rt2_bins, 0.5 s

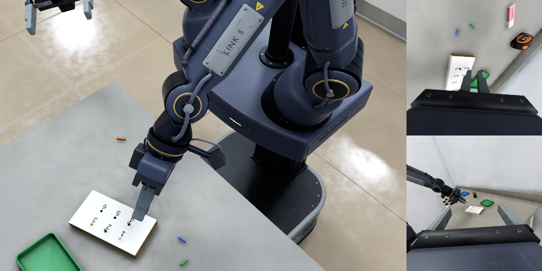R 410 -235 227, 53 84 -7, 82 -53 -20, 110. L 518 156 99, 56 9 -82, 69 51 52, 13. Camera 681 494 777, -41 -45 -79, -74 67 0

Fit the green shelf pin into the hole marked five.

0 128 128 128 128 128 128 0 123 145 136 181 127 76 219
